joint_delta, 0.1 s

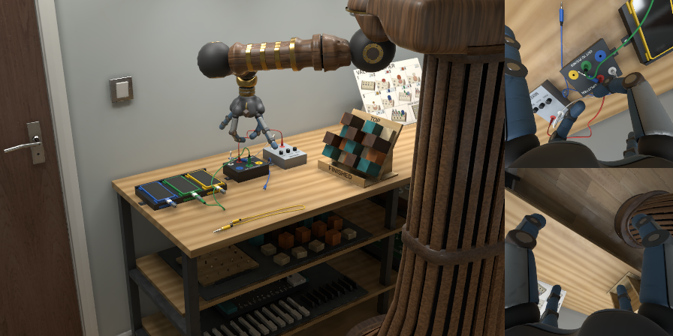R joints 100 83 -88 134 86 -96 -57, 411 -496 283, 0 0 -100, 0 100 0, 195, tips 0 -110 179, 109 0 179, 0 109 179, -109 0 179. L joints 60 85 -106 99 82 -74 -28, 669 381 133, 1 0 -100, -37 93 0, 27, tips 0 23 163, 145 0 159, 0 -23 163, -146 0 157. Torso joints 404. Base. Camera -1331 1165 938, 85 -34 -39, -38 -93 -1

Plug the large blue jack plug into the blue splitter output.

Rt500500500i500500500m500500500r500500500 L496486492488487504523499i501500499m500500500r500500500 B500500500
